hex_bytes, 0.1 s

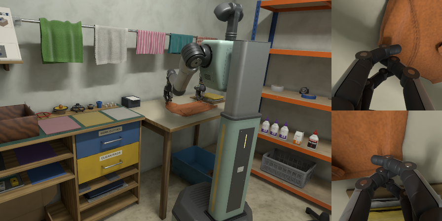R 351 488 2043, -4 100 4, -70 -6 72, 0, tips 0 11 138, 23 -16 138, 0 19 152, -23 -16 138. L 48 470 1858, -5 100 4, 70 6 -71, 0, tips 0 -5 143, 23 14 139, 0 -16 151, -23 15 139. Base. Camera 1286, 2 29 96, 100 -6 0

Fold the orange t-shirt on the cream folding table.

7FC8377D08247EE800FFF80079D85A8008378258008728418008328278017D77E97DC8127FFFFF80086186D8007D381A8007D98198007C981A800800800
